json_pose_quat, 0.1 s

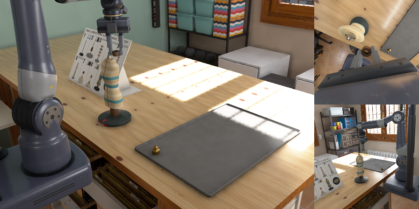R 419 114 309, 0 -1 -100, 71 -71 1, 28. Base. Camera -228 -888 647, 58 69 -43, 76 -65 -3
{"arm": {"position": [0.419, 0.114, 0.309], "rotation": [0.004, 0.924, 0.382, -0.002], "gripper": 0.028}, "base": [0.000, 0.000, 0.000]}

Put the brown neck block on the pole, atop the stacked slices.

{"arm": {"position": [0.422, 0.155, 0.320], "rotation": [-0.002, 0.901, 0.434, -0.001], "gripper": 0.018}}
